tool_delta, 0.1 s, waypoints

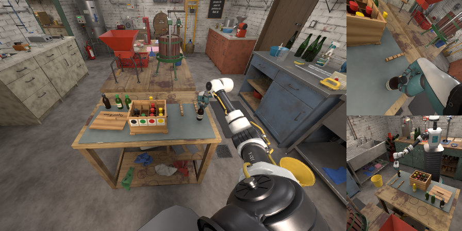R 197 517 668, 1 100 0, -55 0 84, 9, tips 15 29 124, 16 62 125, 7 44 69, -10 40 61, -21 40 55. Base. Head -35 40. Camera 663, 1 67 74, 100 -1 0

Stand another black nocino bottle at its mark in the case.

R547519410499501499491t501517495i502485495m500500496r500501496l500501497 B500500500 E503499
